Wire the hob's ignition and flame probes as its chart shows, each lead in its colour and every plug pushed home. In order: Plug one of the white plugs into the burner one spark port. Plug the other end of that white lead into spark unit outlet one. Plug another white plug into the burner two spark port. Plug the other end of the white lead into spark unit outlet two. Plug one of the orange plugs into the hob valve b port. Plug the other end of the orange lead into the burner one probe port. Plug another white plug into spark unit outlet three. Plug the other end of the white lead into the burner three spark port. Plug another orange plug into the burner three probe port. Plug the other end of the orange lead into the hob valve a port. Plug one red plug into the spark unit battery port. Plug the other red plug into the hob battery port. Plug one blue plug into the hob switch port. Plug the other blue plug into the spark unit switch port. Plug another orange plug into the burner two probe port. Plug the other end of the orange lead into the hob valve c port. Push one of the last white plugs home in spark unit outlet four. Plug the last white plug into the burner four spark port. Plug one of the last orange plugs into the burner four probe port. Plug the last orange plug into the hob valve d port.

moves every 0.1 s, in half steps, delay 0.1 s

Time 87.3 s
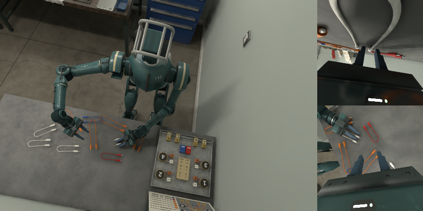C566 R429813321549584478457502410040e387773412 L472855328423556469535496406028e562843395

hold
L500502500
L500504500
hold
L500500500
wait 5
L500500500500500500472
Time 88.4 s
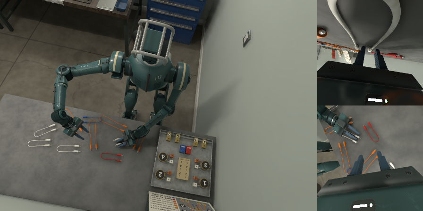C566 R429813321549584478457502410040e387773412 L472855328423556469535496406028e562843395

hold
hold
hold
hold
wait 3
L498492501
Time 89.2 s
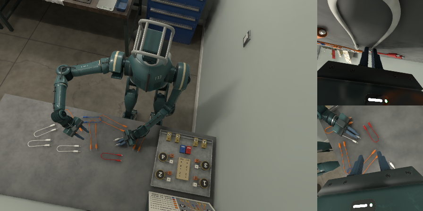C566 R429813321549584478457502410040e387773412 L472855328423556469535496406011e562843395

L500480503500502500500
L500468503
L501460502500504500500
L500450503500506500500
L498444504502506499500
